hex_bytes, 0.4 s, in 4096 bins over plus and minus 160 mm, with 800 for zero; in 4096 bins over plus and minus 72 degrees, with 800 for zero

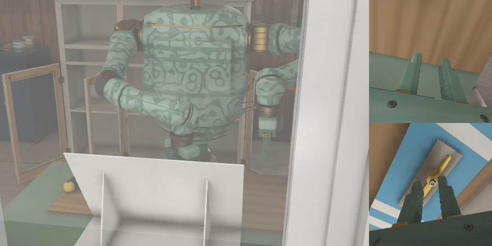R -7 599 1167, 0 100 2, 59 1 -81, 22. L 237 520 1186, 1 100 0, 15 0 99, 25. Base. Camera 681, 0 34 94, 100 0 0

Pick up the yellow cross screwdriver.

6CB6327397FF7FA504C68800800800800800800C50800800800
